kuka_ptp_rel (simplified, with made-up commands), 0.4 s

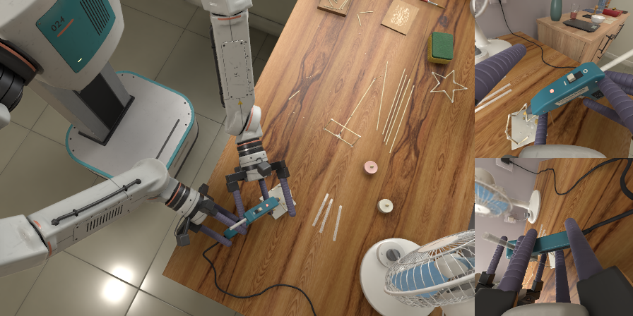R joints 123 53 29 129 -16 72 121, 653 -266 96, 91 -4 -41, -19 -93 -31, 55. L joints 122 -12 27 94 -40 49 2, 710 -199 121, 64 -72 -27, -66 -69 29, 116. Torso joints 629. Camera 685 -339 977, -12 27 -96, 90 43 1

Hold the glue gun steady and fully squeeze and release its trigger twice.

R: PTP_REL {A1 0.03, A2 0.70, A3 0.25, A4 0.12, A5 -1.83, A6 2.34, A7 0.64}
R: GRIP(46.0)
L: PTP_REL {A1 -0.19, A2 0.05, A3 -2.46, A4 0.36, A5 -1.80, A6 -1.13, A7 -1.33}
